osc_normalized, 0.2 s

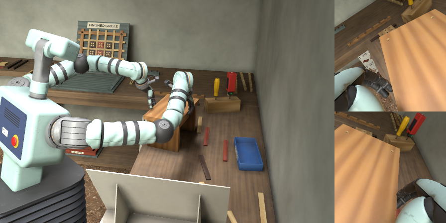R 684 -176 173, -19 23 -95, 98 7 -18, 62, tips 13 8 104, 9 89 102, 1 77 105. L 627 -33 174, -2 -34 -94, -74 -63 24, 55, tips 12 -6 105, 18 -73 106, 4 -73 105. Base. Camera -449 -1299 893, 62 67 -41, 74 -67 2

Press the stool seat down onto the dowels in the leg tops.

[0.000, 0.000, 0.000, 0.000, 0.000, 0.000, -0.17, 0.000, 0.000, 0.000, 0.000, 0.000, 0.000, 0.000, 0.000, 0.000, 0.000, 0.000, 0.000, 0.000, 0.000, 0.000, 0.02, 0.000, 0.000, 0.000, 0.000, 0.008, 0.002, 0.000, 0.000, 0.000, 0.000, 0.000, 0.000]
